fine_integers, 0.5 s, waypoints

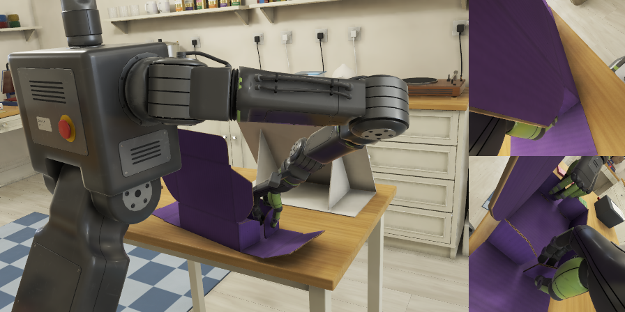R 368 -119 847, 4 8 -100, -1 100 8, 17, tips 15 31 125, 24 63 126, 6 63 126, -10 40 65, -21 39 58. L 333 131 832, -10 4 -99, -15 99 5, 0, tips 17 -40 123, 26 -54 126, 7 -51 124, -10 -43 55, -21 -42 49. Base. Camera -434 -757 1335, 71 64 -29, 65 -75 -8
36818,-11928,84746,-157,30945,1199,1715,1474,3098,12464,2374,6303,12564,601,6321,12562,-968,4046,6464,-2140,3926,5754,33335,13127,83214,2336,-30382,-697,0,1714,-4044,12322,2603,-5386,12613,659,-5135,12360,-990,-4324,5549,-2143,-4183,4935,0,0,0

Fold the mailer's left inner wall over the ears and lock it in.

36798,-12066,86590,-158,30951,1208,2206,1505,2808,12420,2363,6589,12560,604,6606,12566,-972,4015,6535,-2125,3937,5884,33180,13276,82628,2300,-30073,-849,51,1539,-6416,11205,2061,-3890,11974,534,-4168,11886,-1018,-4264,5575,-2122,-4134,5146,1,2,-1
